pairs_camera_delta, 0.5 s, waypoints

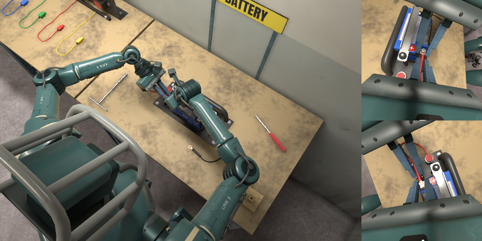R -28 -85 1089, -27 5 96, 73 -64 24, 15. L -59 -102 1104, 59 66 47, -61 74 -29, 9. Base. Camera 1861, -4 -39 -92

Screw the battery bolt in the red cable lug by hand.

R: position x=-1 y=+0 z=-1 rotation rx=-1.7 ry=-14.0 rz=-31.8 grip=-7 | L: position x=+0 y=+1 z=+0 rotation rx=-0.1 ry=+0.0 rz=+0.2 grip=-8 | base forward=+0 left=+0 turn_left=+0.0
